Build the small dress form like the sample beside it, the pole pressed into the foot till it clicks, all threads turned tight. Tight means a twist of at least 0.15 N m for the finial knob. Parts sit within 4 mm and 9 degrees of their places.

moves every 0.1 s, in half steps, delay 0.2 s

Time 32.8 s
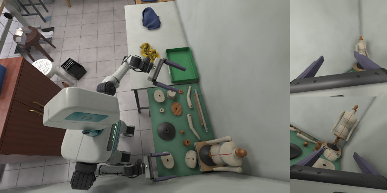C567 R536754241599507512513463408128e399775232 L545674347593514465464505407128e465723415

hold
R500494500 L500494500
R500480500e500482500 L500480500e500480500
R500464500e500464500 L500464500e500464500
R500454500e500456500 L500454500e500454500
R500454500e502458501 L500454500e501452502
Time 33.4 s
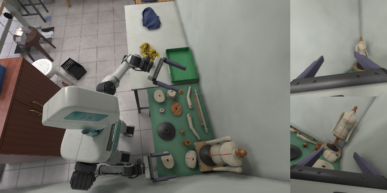C567 R536748241599507512513463408128e399771232 L545668347593514465464505407128e466719415

R500458500e500458500 L500458500e500458500
R500472500e495462497 L500472500e499474496
hold
hold
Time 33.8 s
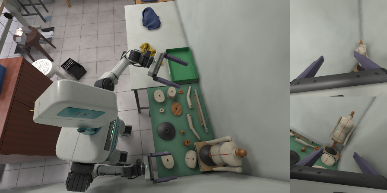C567 R536741241599507512513463408128e399762232 L545661347593514465464505407128e465710415

hold
hold
hold
hold
B500500504
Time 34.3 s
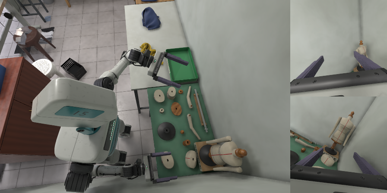C567 R536741241599507512513463408128e399761231 L545661347593514465464505407128e465710415

B500500510
B500500516
B500500522
R501500502 B500500528
L498500501 B500500534
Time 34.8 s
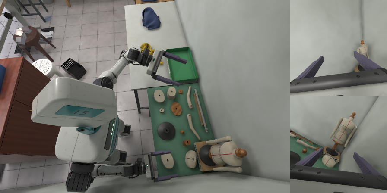C567 R538741245599507515517463408128e401761231 L543661352594514468467505406128e460710417

B500500540
B500500545
L501500502 B500500550
B500500555
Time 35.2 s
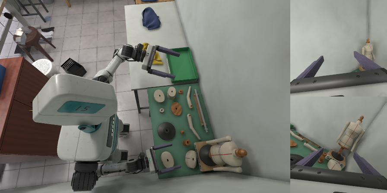C567 R542741259596507526527463411128e408761230 L535661365597514478478505403128e444710421

B500500559
B500500564
L498498501 B500500568
R499500502 B500500571
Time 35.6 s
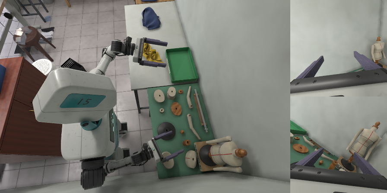C567 R545741285589507544544463418128e419761230 L518661388599514498497505400128e420711424

B500500574
R500500500 B500500577
B500500580
B500500581
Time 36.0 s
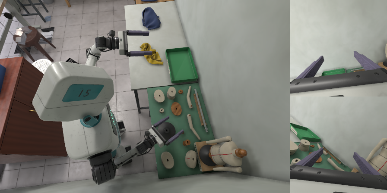C567 R543741311579507561559463428128e432761232 L497661406598514517517505401128e390710422

B500500583
B500500584
B500500585
B500500584
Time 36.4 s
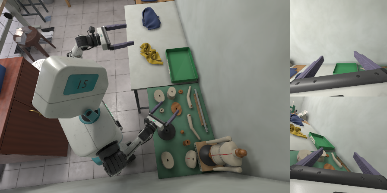C567 R534741342561507579575463445128e446761238 L465661422590514541541505409128e357710411

B500500584
B500500584
B500500583
B500500581
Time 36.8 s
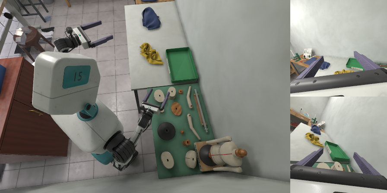C567 R514741374536507593588463469128e457761248 L424661431575514565565505424128e328710392

B500500578
B500500576
B500500573
B500500570
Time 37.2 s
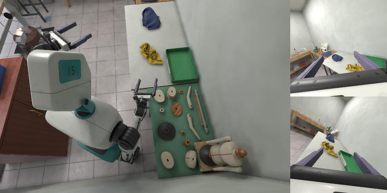C567 R494741393516507599592463488128e466761259 L394661430559514579580505440128e305710368

B500500567
B500500563
B500500558
B500500553
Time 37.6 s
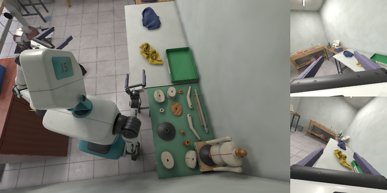C567 R467741408492507599593463510128e471761270 L362661421539514591592505460128e291710344

B500500548
B500500543
R502500499 B500500538
L502500501 B500500532
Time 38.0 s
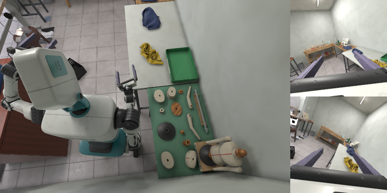C567 R449741414477507597590463523128e473761279 L342661411525514596596505474128e285710325

B500500526
B500500520
B500500514
R502500499 L501502502 B500500508
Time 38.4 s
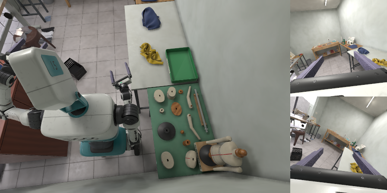C567 R439741417470507595588463530128e474761284 L333660406517514598598505482128e282710314

B502500503
B511500500
B524500499
B538500500
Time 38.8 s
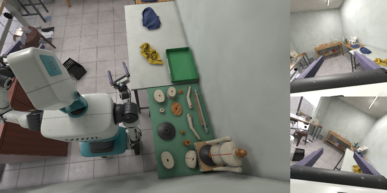C567 R437741418468507594587463532128e474761286 L331661404515513598599505484128e281710313

B550500500
B557500500
B559500500
B558500500
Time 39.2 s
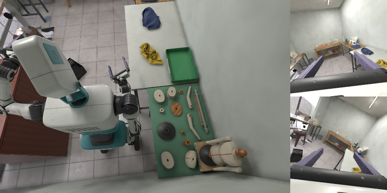C567 R435741435468507595587463532128e473761306 L330661422515514598599505484128e280710334

B554500500
B545500500
L501498498 B534500500
B520500500
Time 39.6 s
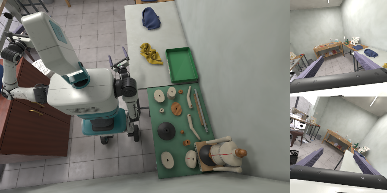C567 R433741460468507594587464532128e471761330 L328661448516514598599505484128e278710357

hold
B499500497
B498500492
B500500486
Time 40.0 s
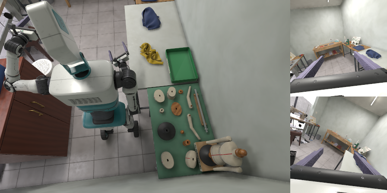C567 R433741468468507595587463532128e471761335 L328661455516514598599505484128e278710363

B501500481
B501500476
B500500472
R502500499 B500500467
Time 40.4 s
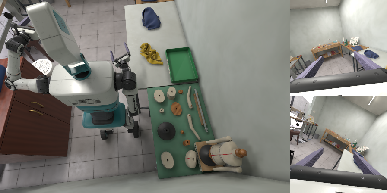C567 R439741466473507596589463528128e470761331 L333661458520514597598505479128e279710370

L502500501 B501500462
B501500457
B500500453
B500500449
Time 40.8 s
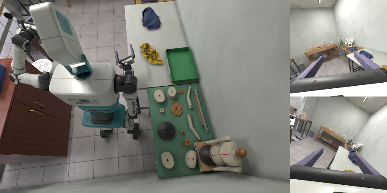C567 R455741462485507599592463517128e469761325 L349661467532514594594505467128e284710385

B500500445
B500500441
R502500499 B500500437
B500500434
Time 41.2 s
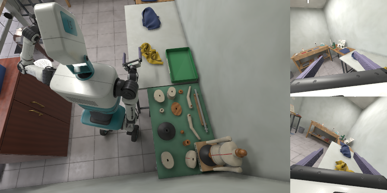C567 R472741454499507600593463504128e466761315 L368661475545514588589505454128e293710405

B500500431
B500500428
L502500499 B500500425
B500500423
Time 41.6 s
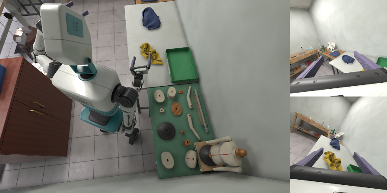C567 R494741439519507598592463485128e460761304 L396661481562514577577505437128e309710429

B500500421
B500500419
B500500417
B500500416
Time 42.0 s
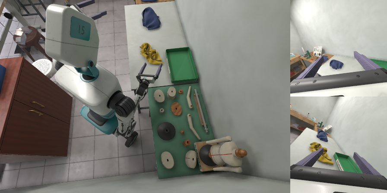C567 R516741417542507591586463463128e451761293 L431661480579514560560505420128e334709451

B500500415
B500500415
B500500414
B500500414
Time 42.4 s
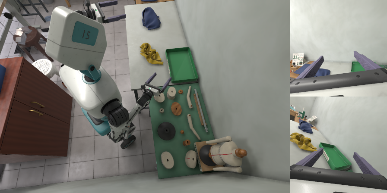C567 R532741388564507577573463443128e437761285 L466661471591514538538505408128e365709467

R500500500500502500500 B500500415
B500500415
B500500416
B500500417
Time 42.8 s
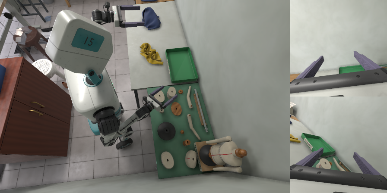C567 R541741350584507555553463423128e422761281 L502661449599514510509505401128e400709474

B500500419
B500500421
B500500423
B500500425
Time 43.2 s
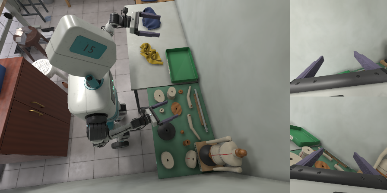C567 R540741322593507535535463414128e407761280 L524661427598514488487505401128e434709473

B500500427
B500500430
B500500434
B500500438
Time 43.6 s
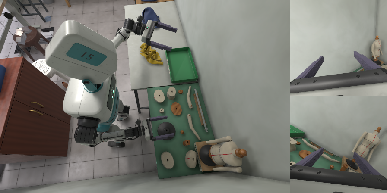C567 R533741293599507513515463408128e394761282 L541661399593514466465505406128e463709465

B500500441
L501500502 B500500444
B500500448
B500500453
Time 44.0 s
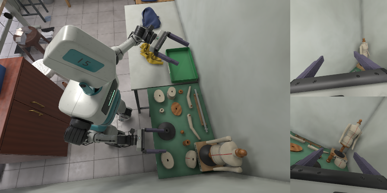C567 R521741269599507492495463407128e384761287 L551661371584514448447505416128e485709453

R501500502 B500500458
B500500462
L499500502 B500500466
B500500471
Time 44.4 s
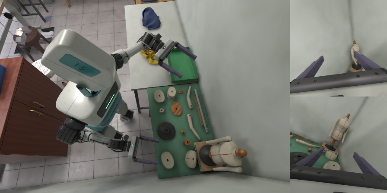C567 R512741256598507480484463408128e377761291 L553661354577514438437505423128e499710442

B500500476
B500500481
B500500486
R502500501500498500500 L501500502 B500500492
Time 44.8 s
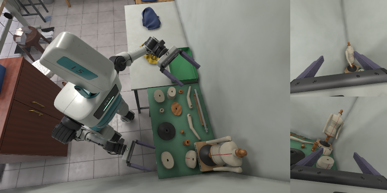C567 R504741248596507472476463410128e374761294 L554661342572514432431505428128e507710435

B500500497
hold
hold
R500498500482498501500 L496510499498492517460
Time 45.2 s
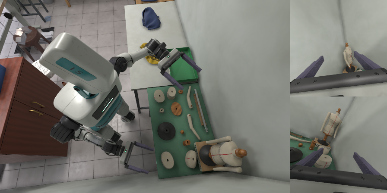C567 R503741247595507471475463410128e373762293 L554661340570514430429505430128e508710434

R498496501462498504500 L491522496495482533460
R498496501454498505500 L489526499494476537460
R499496502455496504500 L492528502494476539460
R499496504455496504500 L495530504492476538460
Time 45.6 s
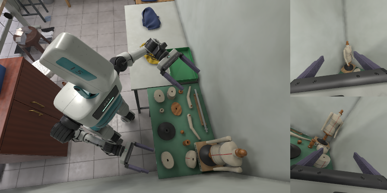C567 R503740247596502471477444421128e370761289 L553665339574525438438490422094e510698436

R499498504455496504500 L494530500492476538460
R498500507455494504500 L494532502491476536460
R498498509455494502500 L496532501491474536475e527476463
R497500511455496502500 L499534502491474536500e515466479
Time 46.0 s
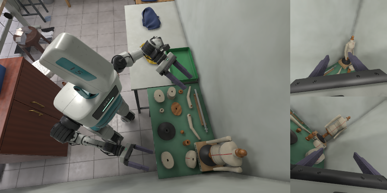C567 R502740248597496475482419444128e366760282 L551671340575542449459469414048e519694426

R497502511455496502500 L499536504491474534500e509470487
R497502511455494502500e492494486 L501538504489472534500e505472495
R497502511457494502500e486490471 L503540503488472532500e500474500
R493504512454496500500e484490465 L505540505486472533500e497478503
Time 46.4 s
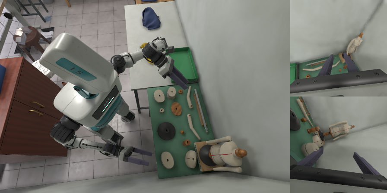C567 R502740250598489481485405473128e363759277 L551679340571558460487455411044e521687423

R494504514454496498500 L505542505486472531500e494480508
R495508512456496500500 L509546504486470531500e497490505
R493506512454496500500 L512548505484470531500e499502502
R493506510454496498500 L514550505483472530500
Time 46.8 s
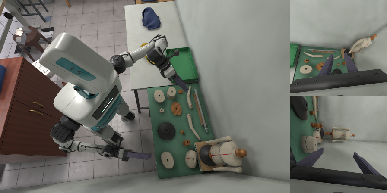C567 R501741253598484487484401502128e360758272 L552687341565569468514447416044e520684424

R492506508456498498500 L516552504483472528500
R492506508456498498500 L519556503481470528500
R492506508456498498500 L524558504481470528500
R491506507455500496500 L528560505478472527500
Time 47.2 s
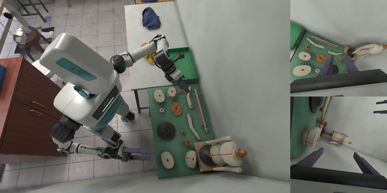C567 R499742255598480496483408535128e358757270 L556698342555579471544444430044e520687425

R491506507455500496500 L530564504476472525500
R493504506455500496500 L535568505476472525500
R493504506455502496500 L538572502476474525500
R493502506455502496500 L544576502473476524500
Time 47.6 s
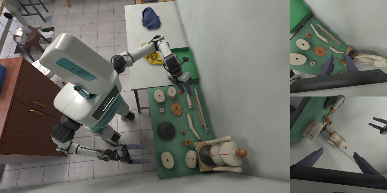C567 R497744257597477505479429567128e358756269 L563714343543584468571446455044e516692430

R494502508455500496500 L549580503471476523500
R494502510457500493500e505502509 L554584502469478523500
R494502508457502493500 L558590499467480524500
R496502509457502493500 L564594499465484522500
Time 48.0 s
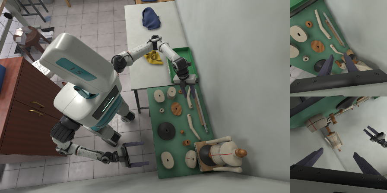C567 R496744258596476512478453586128e358757270 L572730344536584458585453477044e512696434

R496500509459500495500 L564590499466486518500
R497500505474500497500 L541556499478490510500
L514518498
L501498498
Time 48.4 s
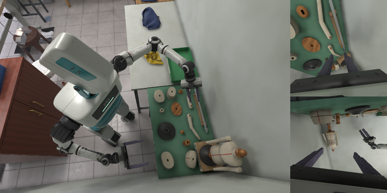C567 R495744260595476518477483596128e359757270 L585749344529577443593464499044e511701434

hold
hold
hold
hold
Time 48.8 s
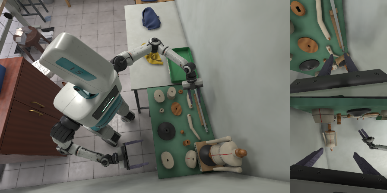C567 R494744260595476519477484596128e359757270 L586750344529576442593464500044e511701434

L498500499
hold
L499500498
hold
hold
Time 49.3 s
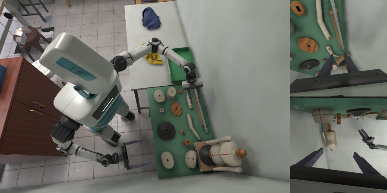C567 R494744260595476518477484596128e359757270 L586750343529576442593464500044e511701434

R500500506481500497500 L531542498484498509500
R499500511463502494500 L562582497469496515500
R501502510459502493500 L570594497467496515500
R499502511463500494500 L562580497470496512500
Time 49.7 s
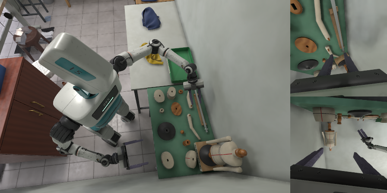C567 R494744261595476521478498597128e359757270 L592758343525570434595470504044e513707430

R496502509465500495500 L547562497477498508500
R497502511461500494500 L525536499488498503500
R497502513457500493500e506502500
R497502513456500491500e506502500
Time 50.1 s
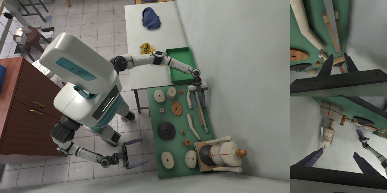C567 R494745264594479528479531593128e359757269 L602772342522560423597478510044e517718417

R498504515456500491500e505502495 L500500500
R499506513456498491500e502500493
R499504513456498491500
R499506513456498491500
